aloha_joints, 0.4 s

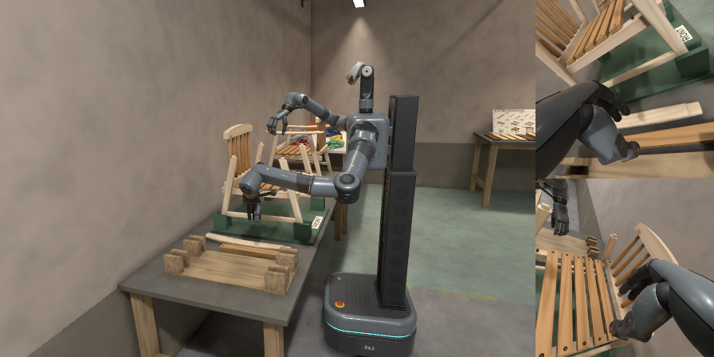R joints 27 80 2 128 98 -73 6, 501 -222 460, 7 9 -99, 70 70 11, 45, tips 16 16 124, 26 78 125, 6 77 124, -15 78 121. L joints 11 60 -8 99 93 -80 -60, 506 344 166, -1 0 -100, -25 97 0, 44, tips 17 -17 123, 26 -77 124, 6 -78 124, -15 -78 121. Torso joints 594. Base. Camera 193 1555 703, 20 -94 -27, -98 -20 -4
[0.198, 1.039, -0.146, 1.732, 1.627, -1.388, -1.052, 0.46, 0.017, -0.017, 0.123, 0.026, -0.077, 0.124, 0.006, -0.078, 0.124, -0.015, -0.078, 0.121, 0.469, 1.396, 0.043, 2.229, 1.717, -1.279, 0.101, 0.47, 0.016, 0.016, 0.124, 0.026, 0.078, 0.125, 0.006, 0.077, 0.124, -0.015, 0.078, 0.121, 0.594, 0.000, 0.000, 0.000]

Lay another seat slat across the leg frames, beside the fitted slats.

[0.358, 0.883, -0.336, 1.430, 1.586, -1.457, -1.414, 0.46, 0.017, -0.016, 0.123, 0.026, -0.077, 0.124, 0.006, -0.078, 0.124, -0.015, -0.077, 0.121, 0.467, 1.397, 0.044, 2.230, 1.717, -1.279, 0.100, 0.47, 0.016, 0.015, 0.123, 0.027, 0.077, 0.125, 0.006, 0.078, 0.124, -0.016, 0.078, 0.121, 0.594, 0.000, 0.000, -0.001]
